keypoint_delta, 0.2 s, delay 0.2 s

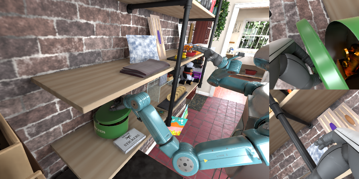R 360 92 732, -88 -8 -47, -40 -42 82, 96, tips 15 -12 123, 21 106 124, 4 106 125. L -112 382 620, -81 57 10, -6 10 -99, 0, tips 15 -36 123, 16 -55 124, 7 -45 63. Camera 524, 1 40 92, 100 -3 0

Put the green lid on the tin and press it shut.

R500500500 L504500508499500502500500502t500492498i501507498m500500500
